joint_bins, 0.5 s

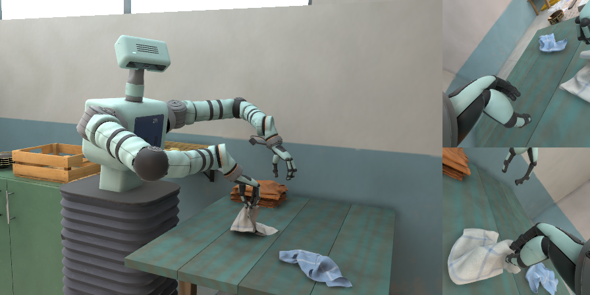R joints 73 41 -71 108 60 -71 76, 500 2 916, 8 6 -99, 82 56 10, 1, tips 11 28 105, 18 42 105, 3 40 105. L joints 83 71 -77 107 83 -59 62, 552 204 978, 0 0 -100, -94 33 0, 40, tips 13 -13 104, 18 -65 106, 4 -66 105. Torso joints 249. Base. Camera 926 -1256 1324, -39 91 -16, 92 40 3

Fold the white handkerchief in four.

108 125 123 125 95 142 129 0 128 128 128 128 128 128 128 128 128 128 128 128 128 128 128 128 127 128 128 128 128 128 128 128 128 128 128 128 128 128
